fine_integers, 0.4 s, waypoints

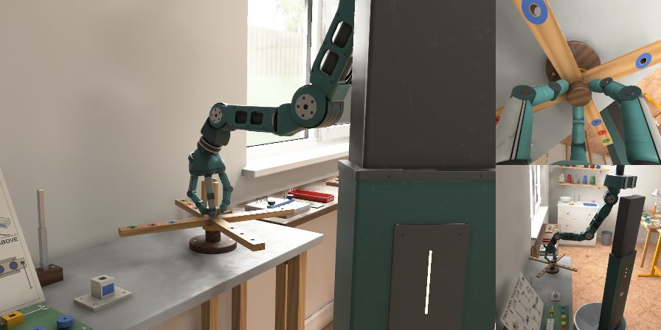R 378 323 100, -6 -12 -99, -48 -87 14, 35, tips 0 -25 152, 23 13 153, -23 13 152. Base. Camera -856 327 412, 98 -8 -16, -7 -100 1
37837,32274,9963,29090,-7549,-456,3545,0,-2524,15171,2273,1313,15255,-2301,1329,15233,0,0,0

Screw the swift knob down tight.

37729,32147,9972,29631,4535,282,3948,0,-2781,15162,2369,1360,15149,-2444,1424,15174,-6,0,5
